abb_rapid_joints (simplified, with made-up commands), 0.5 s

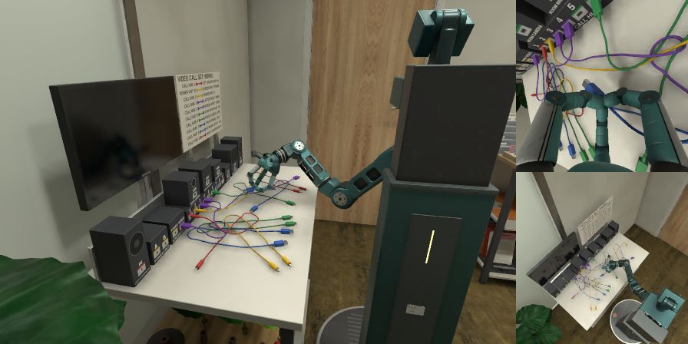R joints -65 33 98 64 -79 136, 136 551 63, -39 48 -79, 50 -60 -62, 0, tips 0 -5 134, 9 5 137, -9 5 138. Torso joints 487. Base. Camera -896 280 535, 91 22 -35, 23 -97 -1
MoveAbsJ [-65.4,33.2,97.8,63.7,-79.0,136.0], v10, fine, tool0;
g_MoveTo 0.4;
Set_thumb [0.0,-5.4,134.3];
Set_index [8.8,5.1,137.5];
Set_middle [-8.6,4.9,137.8];
Set_torso [487.1];
Set_base [0.0,0.0,0.0];

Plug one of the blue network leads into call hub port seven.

MoveAbsJ [-73.8,30.9,97.1,29.3,-52.7,156.6], v300, fine, tool0;
g_MoveTo 1.9;
Set_thumb [0.0,4.6,127.3];
Set_index [-10.2,-5.9,120.6];
Set_middle [10.4,-6.0,120.7];
